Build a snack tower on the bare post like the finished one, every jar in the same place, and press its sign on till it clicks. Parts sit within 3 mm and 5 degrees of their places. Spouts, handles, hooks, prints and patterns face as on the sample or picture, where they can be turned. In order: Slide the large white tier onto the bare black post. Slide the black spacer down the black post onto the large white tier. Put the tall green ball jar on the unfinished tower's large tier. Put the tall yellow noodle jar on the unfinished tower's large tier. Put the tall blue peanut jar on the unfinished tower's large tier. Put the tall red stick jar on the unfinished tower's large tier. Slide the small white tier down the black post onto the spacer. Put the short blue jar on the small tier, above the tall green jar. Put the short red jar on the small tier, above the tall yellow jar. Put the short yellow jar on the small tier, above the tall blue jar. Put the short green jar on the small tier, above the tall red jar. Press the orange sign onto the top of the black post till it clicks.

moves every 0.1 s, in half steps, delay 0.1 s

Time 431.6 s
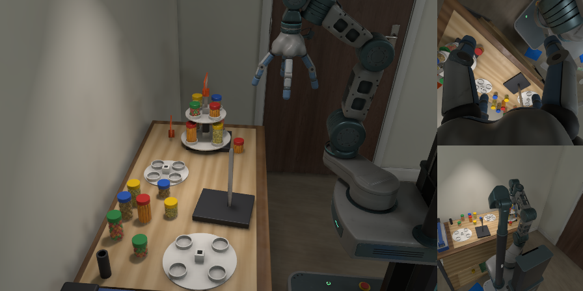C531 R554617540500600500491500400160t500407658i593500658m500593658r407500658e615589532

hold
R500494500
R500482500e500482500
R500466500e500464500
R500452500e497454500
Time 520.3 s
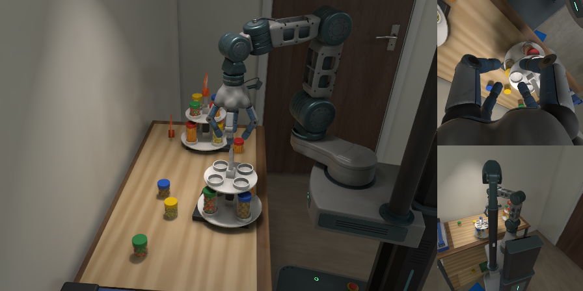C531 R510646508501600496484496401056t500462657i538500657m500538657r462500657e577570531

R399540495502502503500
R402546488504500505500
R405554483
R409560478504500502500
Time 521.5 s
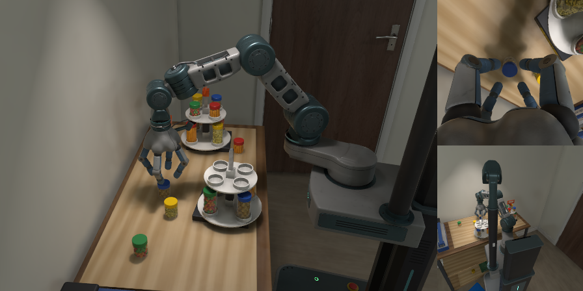C531 R460678501501600500483500401056t500462657i538500657m500538657r462500657e526587514

R499504498
hold
R500500500
R500502500r499500500
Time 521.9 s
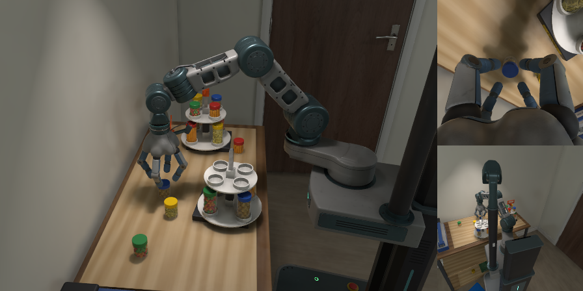C531 R459680500500600500483500401056t500462657i538500657m500538657r462500657e525588513

R500510500t500505498i492500498m500491497r508500498
R502520499500502500500t500502500i498500500m500499500r501500500
R500528500t500507498i489500497m500488496r511500497
R500532500t500498501i502500501m500502501r498500501
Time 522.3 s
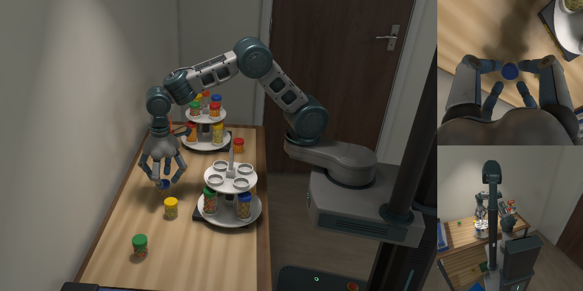C531 R460683500500600500482500402049t500465657i534500656m500534656r466500656e525588513

R500530500t500498501m500504501e494514505
R500520500
R501510502m500504501
hold
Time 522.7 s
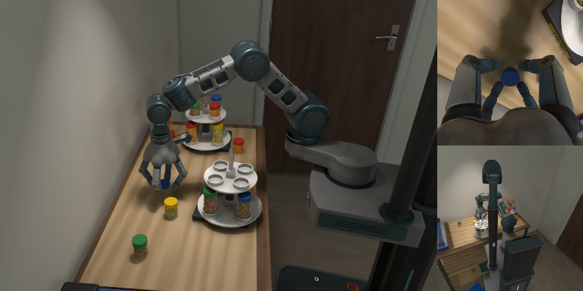C531 R460688500500600500482500402052t500464657i535500657m500536657r465500657e523591514

hold
hold
Rt500505500i496500500m500496500r504500500
hold
Rt500505500i496500500m500496500r504500500
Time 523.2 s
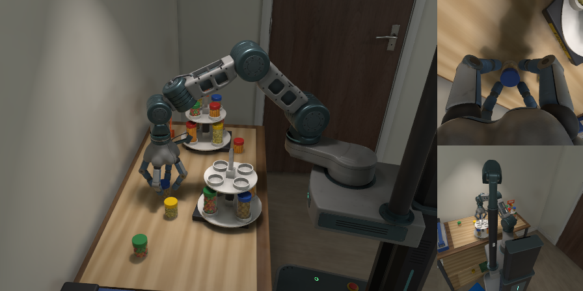C531 R460688500500600500482500402052t500465657i535500657m500536657r465500657e523591514

Rt500505500i496500500m500496500r504500500
Rt500505500i496500500m500496500r504500500
Rt500505500i496500500m500496500r504500500
Rt500505500i496500500m500496500r504500500
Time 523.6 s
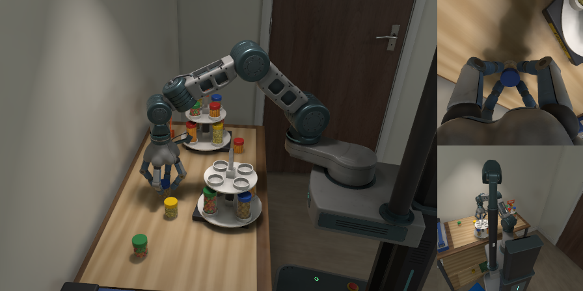C531 R460688500500600500482500402040t500471657i530500657m500531657r470500657e523591514

Rt500501500i496500500m500501500r504500500
Rt500501500i499500500m500499500r501500500
Rt500506497i492500497m500491497r508500497
Rt500512495i484500493m500482493r516500493
Rt500515493i479500490m500478490r521500490
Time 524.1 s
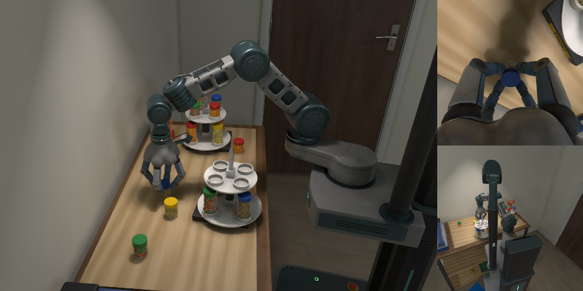C531 R460688500500600500482500402035t500474657i527500657m500529657r472500657e523591514

R500498500
R500490500
R500478500t500513494i481500491
R504460495
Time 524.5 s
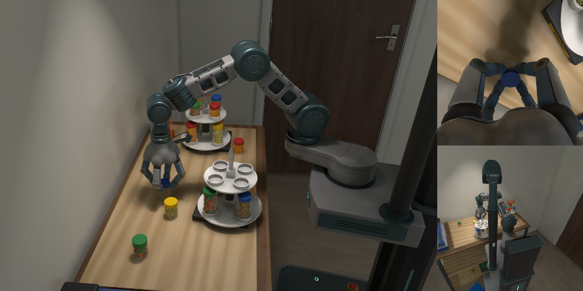C531 R460687500500600500482500402033t500475657i526500657m500528657r473500657e523591514

R512442489
R524424475500502500500
R537412463
R547410453500502500500
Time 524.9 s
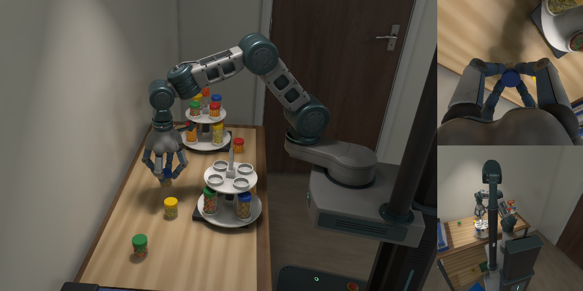C531 R463674497499600500481500402033t500475657i526500657m500528657r473500657e528586513

R552412449499504498500
R558414447
R562420446
R571432448502502499500
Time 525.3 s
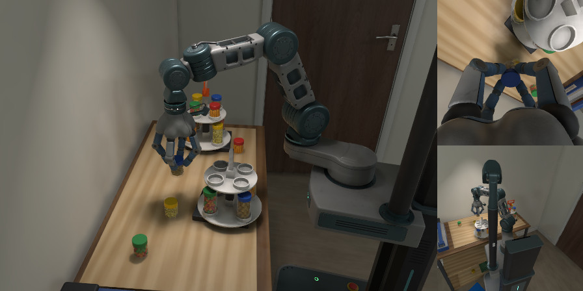C531 R474655486499600499479499402033t500475657i526500657m500528657r473500657e540578512

R578446455
R587466466
R588486477
R570506488
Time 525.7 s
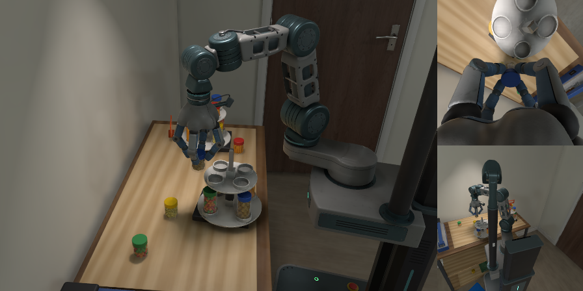C531 R491645477499600500479500402033t500475657i526500657m500528657r473500657e553572512

R550518493
R528524497
R513520498499500498500
R504512499
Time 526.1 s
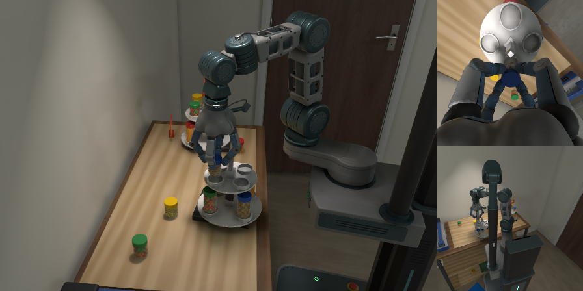C531 R500649476499600500478500402033t500475657i526500657m500528657r473500657e560571515

hold
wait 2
R500502500
R501506502499500498500
R500508503
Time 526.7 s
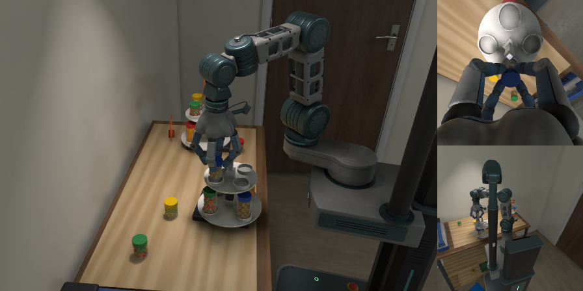C531 R501650476500600500479500402033t500475657i526500657m500528657r473500657e560571515

R500510503
R500510500498500501500
R500512500
R501512502
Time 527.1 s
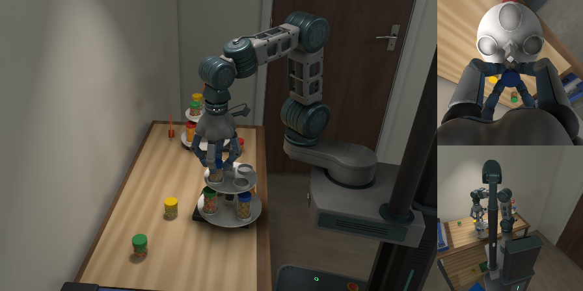C531 R501652476500600499479499402033t500475657i526500657m500528657r473500657e560571515

R500512500
R500510500
R500508500
R500506500
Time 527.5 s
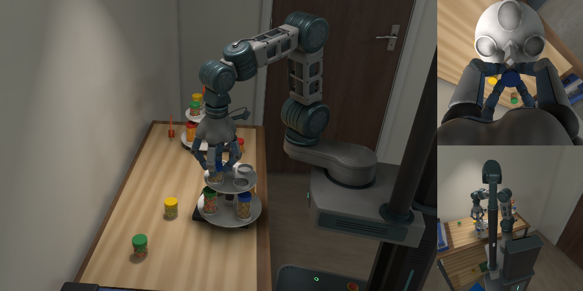C531 R501654476500600499479499402033t500475657i526500657m500528657r473500657e559571515

R500504500
hold
hold
Rt500509496i485501493m500483492r515501493
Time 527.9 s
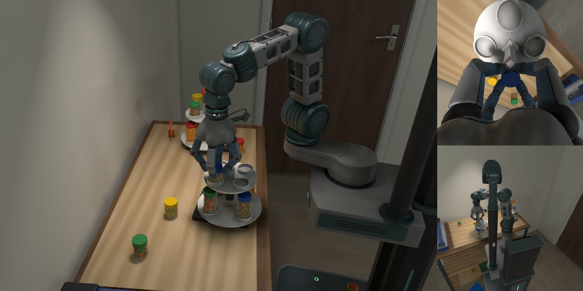C531 R501655476500600499479499402033t500475657i526500657m500528657r473500657e559571515

R500498500t500503499i495500498m500494498r505500498
Rt500499500i501500500m500501500r499500500
R500496500t500497500i503500500m500503500r497500500
R500490500t500495500i505500500m500505500r495500500
R500482500t500490500i509500500m500509500r491500500
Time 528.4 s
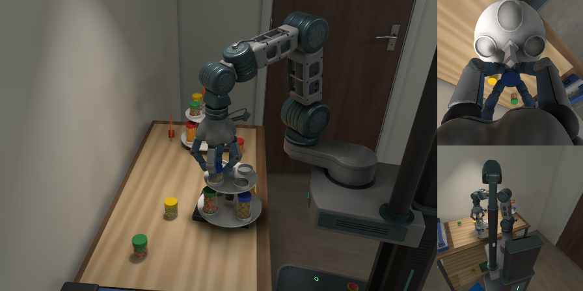C531 R501655476500600499479499402038t500473657i528500657m500530657r471500657e559571515

R501462502i507500500m500506500r493500500
R500442503m500503500
R501428504498504501500
R500424507498506504500
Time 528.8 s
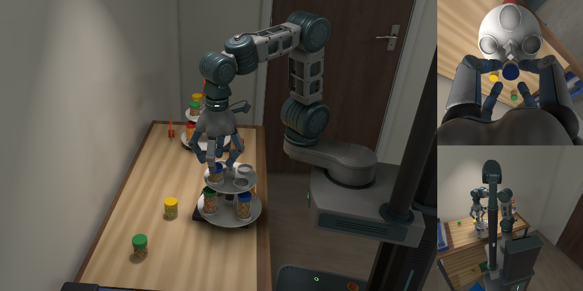C531 R501647477500600498479498402054t500464657i536500657m500537657r464500657e561570516

R502432513498510504500
R504450522498514507500
R506470535496516508500
R511484549496520508500
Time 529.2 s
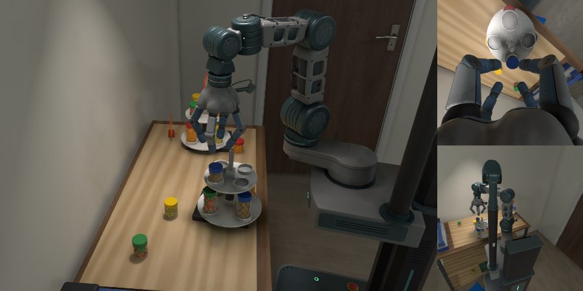C531 R501633479496600497472496404054t500463657i536500657m500537657r463500657e565570519

R516498568495522506500
R519506583496522505500
R525514598500522503500e556504546
R530520605501522502500e557504543
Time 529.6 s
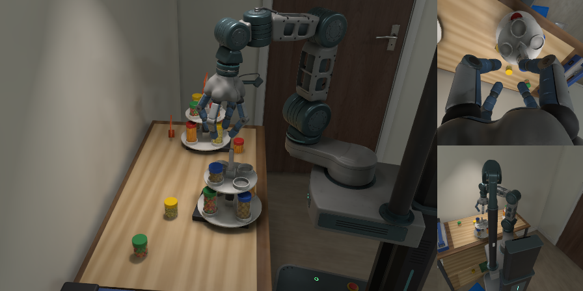C531 R504632493490599494458491410054t500463657i536500657m500537657r463500657e576570527

R532526608503524500500
R533530605503524500500
R532538603502524503500
R530544602501524504500
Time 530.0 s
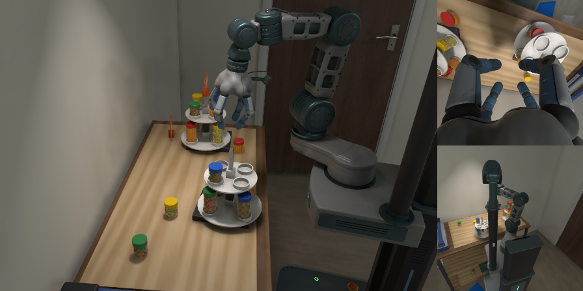C531 R511637515488599497443491418054t500463657i536500657m500537657r463500657e588571535

R529546600501526504500
R527548600502526503500
R524550599502524503500
R521552599501522504500
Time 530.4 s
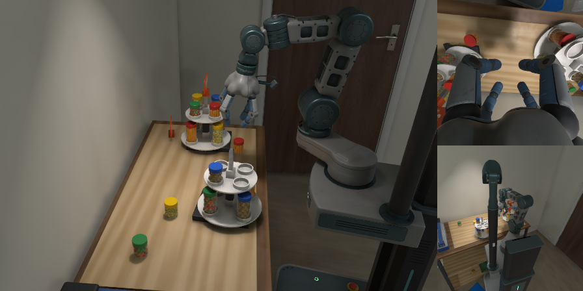C531 R517647537485599500429489430054t500463657i536500657m500537657r463500657e598572536

R518554599501522504500
R516560595502522503500
R511568586502520503500
R508574571501516502500
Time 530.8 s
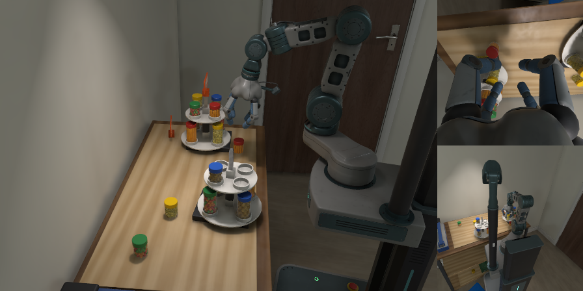C531 R521659557483598503419487442054t500463657i536500657m500537657r463500657e597571537

R505574551501510502500
R503566530501506502500
R500550513
R498532504
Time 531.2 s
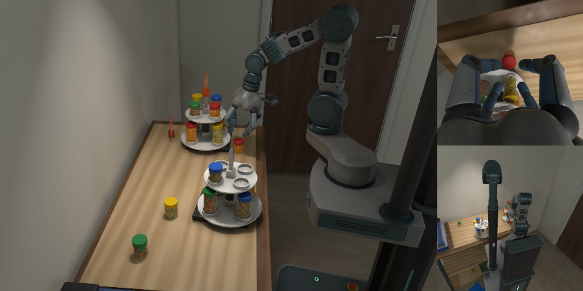C531 R522674569482598504415487449054t500463657i536500657m500537657r463500657e588570542

hold
hold
R500500497
hold
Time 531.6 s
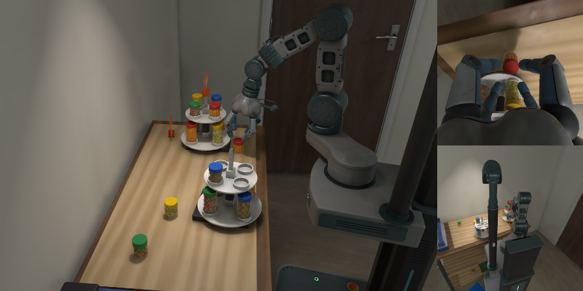C531 R522679570482598505415487450054t500463657i536500657m500537657r463500657e586570543

R500502500
R499510498
R499522498
R499534498501500502500
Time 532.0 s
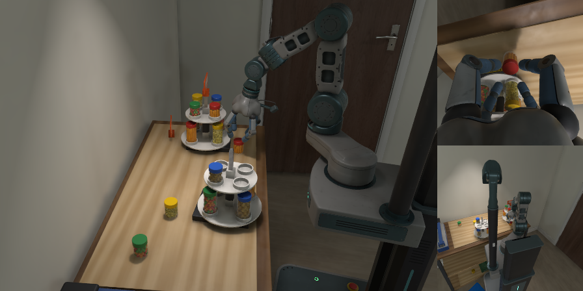C531 R522680570482598505415487450054t500463657i536500657m500537657r463500657e585570543

R500538500e479506518
R500532500e481506519
R500522500e488506514
R502512499
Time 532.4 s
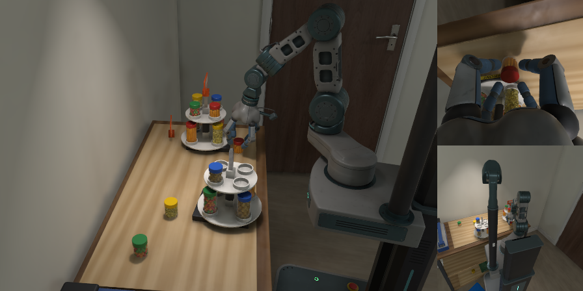C531 R522687570481598505415486449054t500463657i536500657m500537657r463500657e580571546

hold
hold
hold
Rt500504500i496500500m500495500r504500500
hold
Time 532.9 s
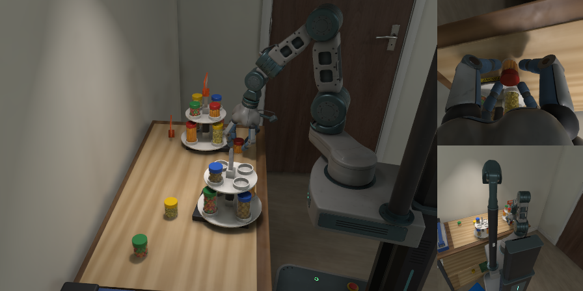C531 R522688569481598505415486450054t500463657i536500657m500537657r463500657e580572547

Rt500504500m500495500r504500500
Rt500504500i496500500m500495500r504500500
Rt500504500i496500500m500495500r504500500
Rt500504500m500495500r504500500
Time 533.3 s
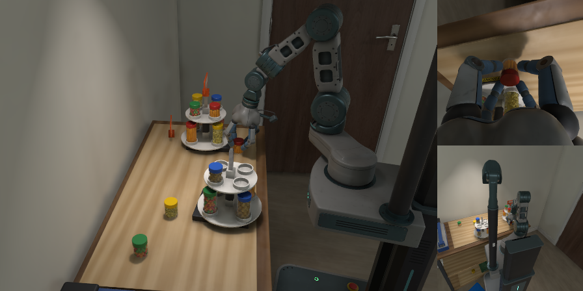C531 R522688569481598505415486449044t500468657i532500657m500531657r468500657e580572547

Rt500504500i496500500m500495500r504500500
Rt500504500i496500500m500495500r504500500
Rt500499500m500500499r499500500
Rt500501500i500500501m500498499r501500500
Rt500506498i493500497m500490496r509500497
Rt500512495i485500493m500482492r517500493
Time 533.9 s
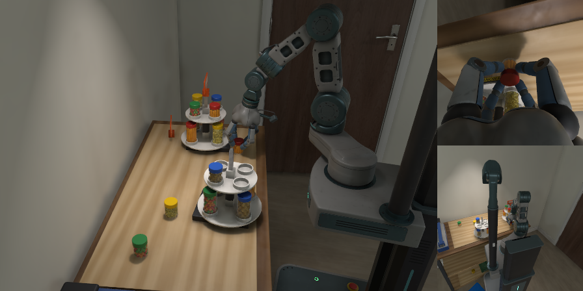C531 R522688569481598505415486449038t500471658i528500658m500528658r470500658e580572547

Rm500483493
Rt500510496i487500494r514500494
R500496500
R500488500
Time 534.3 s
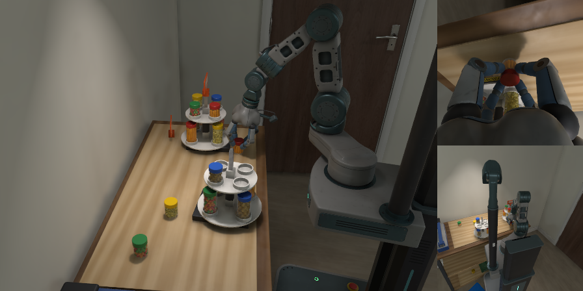C531 R522688569481598505415486449034t500473657i526500657m500526657r473500657e580572547

R500472500
R499454498
R498434494
R496414488500498500500t500510496i486500494m500483493r515500494
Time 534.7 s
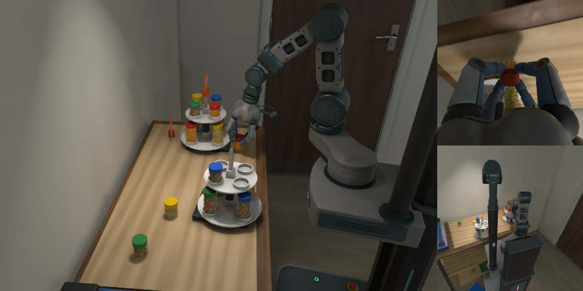C531 R522683569481598505415486450034t500473657i526500657m500526657r473500657e584571545

R494406475500494500500t500512495i484500493m500481492r517500492
R493404460500492500500t500513494i482500491m500479490r519500491
R491412444500488497500i481500491m500478490r520500491
R486424428500484497500
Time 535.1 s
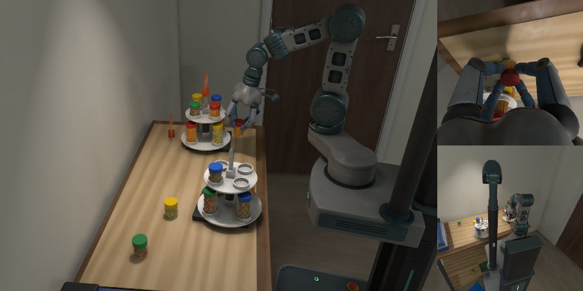C531 R521664564480598505417486447033t500473657i526500657m500526657r473500657e596570540

R483438416499482498500
R480450405500480500500
R481460400499478498500
R477466398498476497500
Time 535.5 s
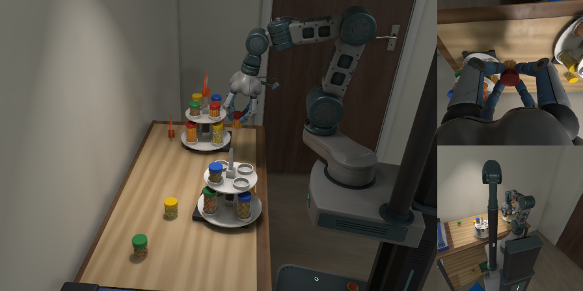C531 R518650547481598503424487437033t500473657i526500657m500526657r473500657e601571537

R474472397498476497500
R473478396498476497500
R473490393498476497500
R472500394499476498500
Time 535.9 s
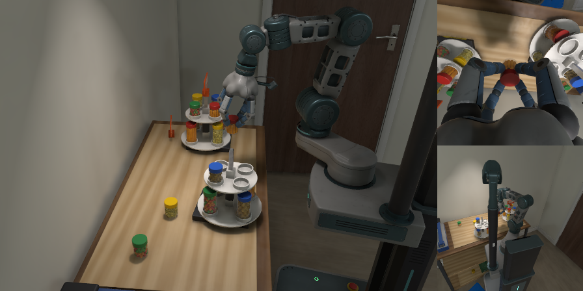C531 R513643525482598499436488425033t500473657i526500657m500526657r473500657e595572537

R472508399500478500500
R474516405500480500500
R479520421499482498500
R484520442497486500500
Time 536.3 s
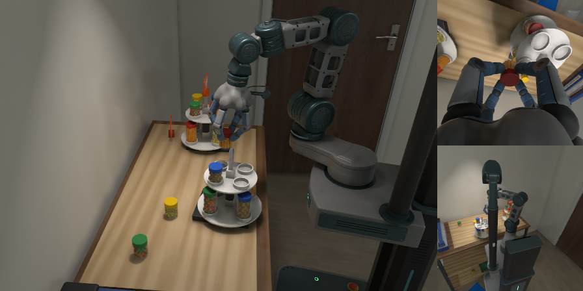C531 R507645504484599497448489415033t500473657i526500657m500526657r473500657e584571533

R490520463498492501500
R496518478
R497512490500498500500
R499506498
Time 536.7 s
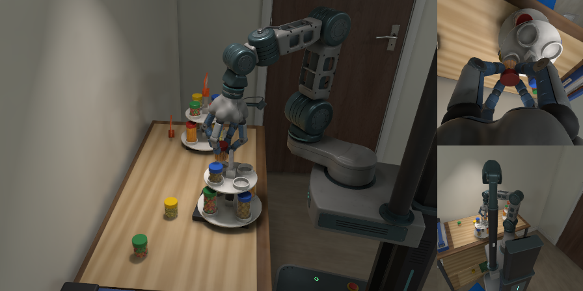C531 R505649494484599495454489412033t500473657i526500657m500526657r473500657e578570530

hold
hold
R500498500
R500500500498500501500
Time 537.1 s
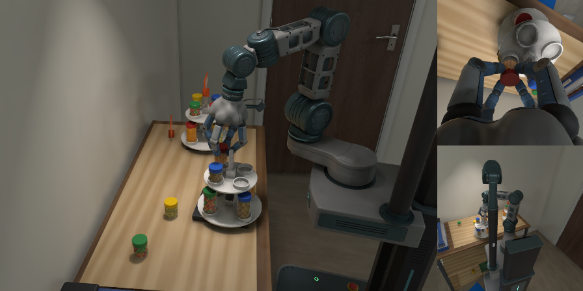C531 R505650494485599495455489412033t500473657i526500657m500526657r473500657e577570530

R502504499498500504500
R503508500
R503508500500500503500
R500510500500500503500
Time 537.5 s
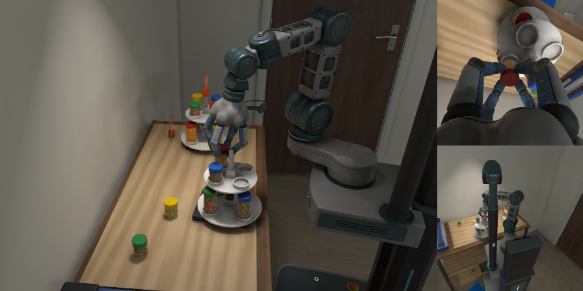C531 R505651494483598494455487412033t500473657i526500657m500526657r473500657e578570530

R500510500
R500510500
R500510500
R500512500
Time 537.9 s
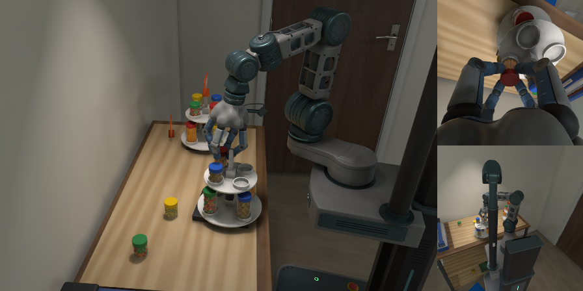C531 R505653494482598494455486412033t500473657i526500657m500526657r473500657e578570530

R500510500
R500508500
hold
hold
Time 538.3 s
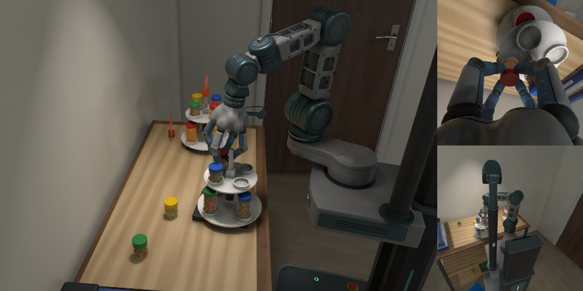C531 R505655494482598494455486412033t500473657i526500657m500526657r473500657e578570530

hold
R500498500t500507498i490500496m500489496r510500496
Rt500501500i499500500m500501500r499500500
R500498500t500498500i502500500m500502500r498500500
R500496500t500496500i504500500m500504500r496500500
R500492500t500492500i508500500m500509500r493500500
R500484500t500492500i508500500r493500500
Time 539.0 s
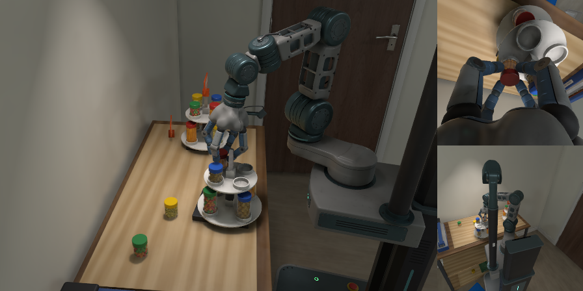C531 R505655494482598494455486412040t500470657i529500657m500529658r470500657e578570530

R500470500t500495500
R497458502
R487454512500498497500
R474454522501494494500
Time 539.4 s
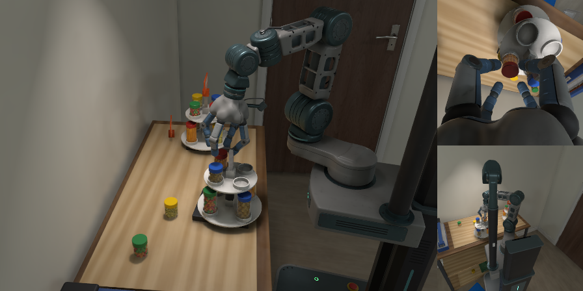C531 R504648494482598494455486412054t500463657i536500657m500537658r464500657e579570531

R459462528502494493500
R446470525502492493500
R441486511502494493500
R440502497501496494500
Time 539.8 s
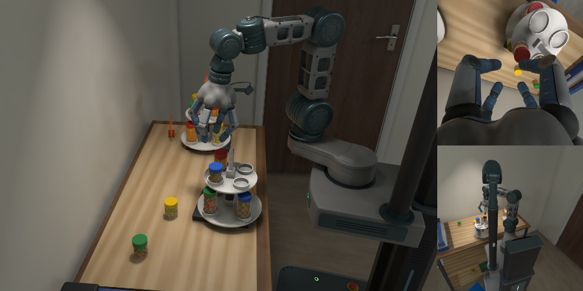C531 R495640500487599494459490409054t500463657i536500657m500537658r463500657e573570528

R435522476502496496500e424510474
R430538460502498496500
R429552448504498495500
R432560441504498495500
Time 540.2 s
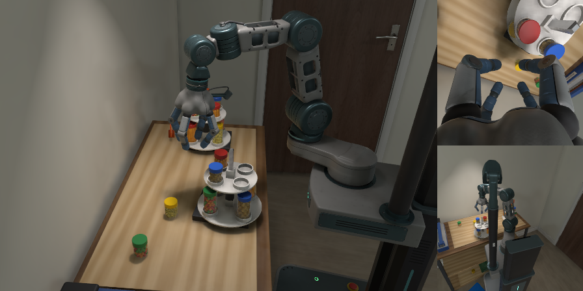C531 R481646494492600496461493408054t500463657i536500657m500537658r463500657e557572522

R440570442502498493500
R449580448502496493500
R466588453504494495500
R479590458505494496500
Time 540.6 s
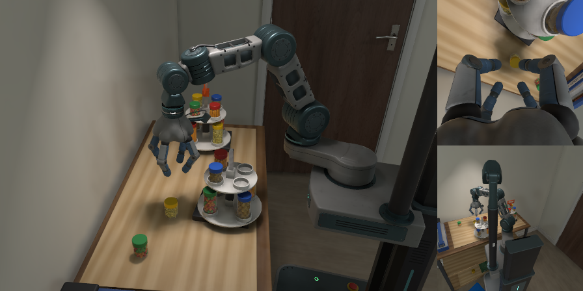C531 R469661483498600498463497407054t500463657i536500657m500537658r463500657e538579511

R491580472503496498500
R497566482
R500546493
R502530496
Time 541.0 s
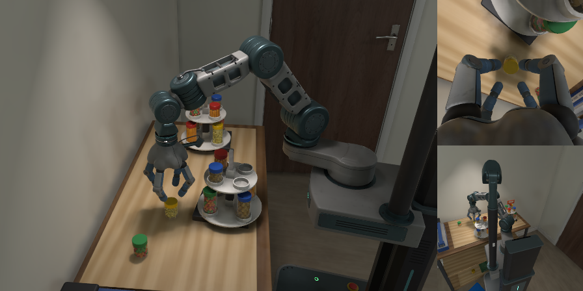C531 R467677477500600500466500406054t500463657i536500657m500537658r463500657e530585504

R502514499
R501504502500500500500
hold
hold
